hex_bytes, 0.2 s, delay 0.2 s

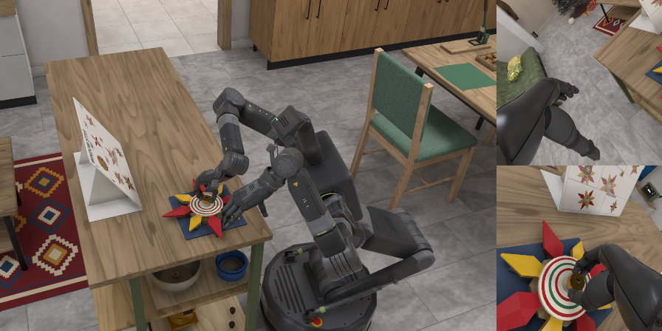R -87 1257 1340, 0 100 0, -89 0 47, 25, tips 15 26 124, 24 65 125, 7 66 125, -10 43 56, -22 41 51. L 42 1020 1020, 0 100 0, 98 0 21, 96, tips 15 12 123, 21 -106 124, 4 -106 125, -13 -107 122, -28 -104 102. Base. Camera 2103, 3 63 77, 100 -5 0

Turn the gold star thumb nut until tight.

7FD7F88047F2804A7CBBE7EC78481A80683A80D804840813800800800800800800801800800800800800000800800800800800800800800800800800800800800800800800800
